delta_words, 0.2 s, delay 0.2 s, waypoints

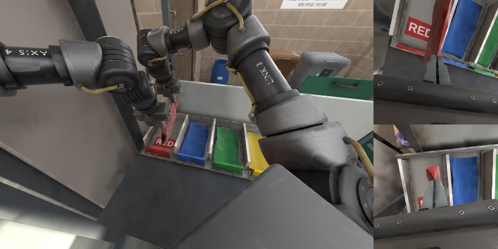R -71 349 559, 16 93 32, 98 -12 -14, 2. L -99 347 368, 16 94 31, 98 -12 -14, 2. Base. Head -32 43. Camera 564, 0 68 73, 100 0 0

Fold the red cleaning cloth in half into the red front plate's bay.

R right 32 down 13 away 29 cw 3 tipright 2 close 2 L right 14 down 14 away 33 cw 3 tipright 2 close 2 B500500500 E501500
